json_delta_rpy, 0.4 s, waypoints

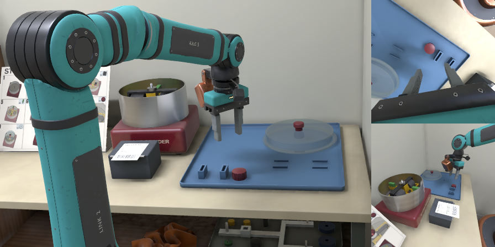R 480 -366 886, 5 2 -100, -35 94 0, 56. Camera -727 -94 1369, 93 -13 -34, -17 -98 -11

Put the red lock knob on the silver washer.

{"arm": {"position": {"x": -28.0, "y": -14.2, "z": -82.0}, "rotation": {"roll": -1.3, "pitch": 2.8, "yaw": 5.5}}}
